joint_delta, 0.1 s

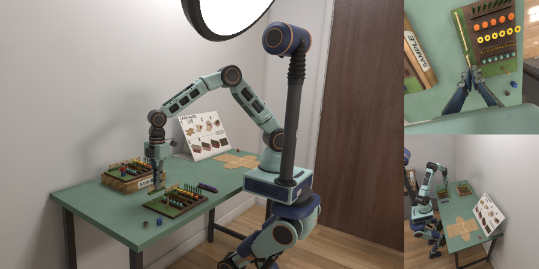R joints -45 37 13 89 -10 56 -31, 352 439 81, 0 -1 -100, -100 -2 0, 3. Torso joints 287. Base. Camera -480 1224 554, 59 -77 -22, -79 -62 3

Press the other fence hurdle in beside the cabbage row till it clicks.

R499514500507497475501497 B500500500
